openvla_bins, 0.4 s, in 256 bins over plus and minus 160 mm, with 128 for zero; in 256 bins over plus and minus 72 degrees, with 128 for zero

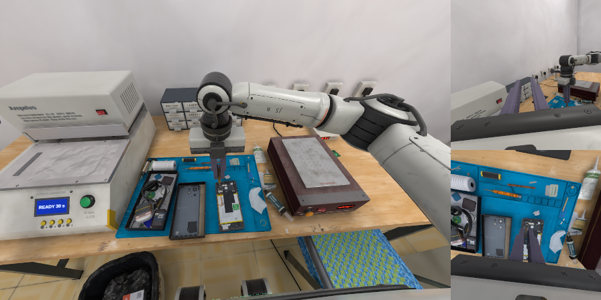R -20 75 466, 0 70 72, 100 -4 4, 9. L -370 -52 226, 62 -57 54, 79 44 -43, 24. Base. Head -5 46. Camera 480, 0 -70 -72

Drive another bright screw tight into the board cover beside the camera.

129 128 129 128 65 63 0 128 128 128 128 128 128 48 128 128 128 128 128
